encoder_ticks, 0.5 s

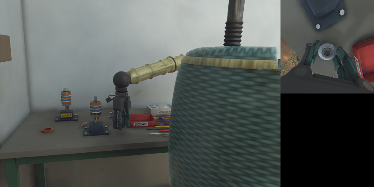R joints 113 57 64 127 96 78 -114, 581 -223 51, 0 0 -100, 1 -100 0, 51. Torso joints 607. Base. Camera -58 634 433, 52 -83 -20, -85 -53 3
3332,2696,2779,3495,3143,2934,754,51,607,0,0,2048

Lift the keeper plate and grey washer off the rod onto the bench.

3309,2691,2759,3495,3107,2905,763,46,607,0,0,2048
